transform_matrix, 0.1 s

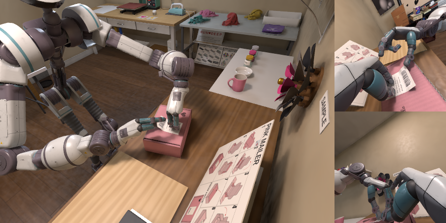R 748 -71 152, 47 85 -24, 66 -16 73, 49, tips 22 10 153, 21 105 155, 9 55 93. L 793 4 103, 1 0 -100, -35 94 0, 9, tips 21 -44 153, 30 -73 154, 6 -73 154. Base. Camera 1099 -491 698, -42 61 -67, 85 53 -6
right matrix: -0.584 0.662 0.470 0.748 0.502 -0.160 0.850 -0.071 0.638 0.733 -0.239 0.152; gripper: 0.049; thumb: 0.022 0.010 0.153; index: 0.021 0.105 0.155; middle: 0.009 0.055 0.093
left matrix: -0.937 -0.349 0.006 0.793 -0.349 0.937 0.003 0.004 -0.007 0.001 -1.000 0.103; gripper: 0.009; thumb: 0.021 -0.044 0.153; index: 0.030 -0.073 0.154; middle: 0.006 -0.073 0.154
base: 0.000 0.000 0.000

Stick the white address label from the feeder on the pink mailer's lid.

right matrix: -0.583 0.663 0.469 0.740 0.502 -0.160 0.850 -0.079 0.639 0.731 -0.240 0.150; thumb: 0.022 0.011 0.153; index: 0.021 0.106 0.155; middle: 0.009 0.054 0.092
left matrix: -0.938 -0.347 0.004 0.793 -0.347 0.938 0.006 0.003 -0.006 0.004 -1.000 0.094; gripper: 0.010; thumb: 0.022 -0.042 0.153; index: 0.030 -0.074 0.154
